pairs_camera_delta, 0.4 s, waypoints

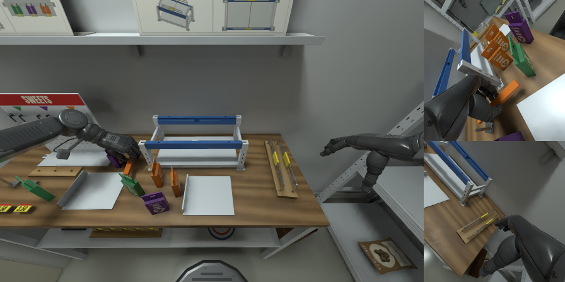R 348 72 373, 0 73 68, -26 -66 71, 96, tips 15 -12 123, 21 106 124, 4 106 125, -13 107 122, -28 104 102. L -341 76 588, -1 63 78, -100 1 -2, 15, tips 16 -33 124, 21 -63 125, 4 -62 125, -13 -57 121, -28 -59 109. Base. Head 0 37. Camera 521, 0 -73 -68

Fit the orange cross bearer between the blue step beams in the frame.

R: position x=+0 y=+0 z=-1 | L: position x=+8 y=-77 z=-81 rotation rx=+0.0 ry=+0.4 rz=+0.3 grip=-15 thumb thumb_x=+1 thumb_y=-14 thumb_z=-4 index index_x=+0 index_y=+9 index_z=-3 middle middle_x=+0 middle_y=+5 middle_z=-2 ring ring_x=+0 ring_y=+1 ring_z=+0 little little_x=+0 little_y=+0 little_z=+0 | base forward=+0 left=+0 turn_left=+0.0 | head pan=+0.0 tilt=-0.1
